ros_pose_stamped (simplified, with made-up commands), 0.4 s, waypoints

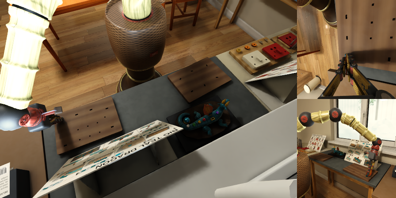R 334 -638 52, -37 9 -92, 90 -19 -39, 2. Camera 806 -441 694, -43 27 -86, 56 83 -2
pose: {position: {x: 0.3341, y: -0.6384, z: 0.0520}, orientation: {x: -0.762, y: -0.618, z: 0.119, w: 0.157}}
gripper: {position: 0.0023}

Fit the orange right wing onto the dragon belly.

pose: {position: {x: 0.3390, y: -0.6264, z: 0.1263}, orientation: {x: -0.762, y: -0.617, z: 0.119, w: 0.155}}
gripper: {position: 0.0000}
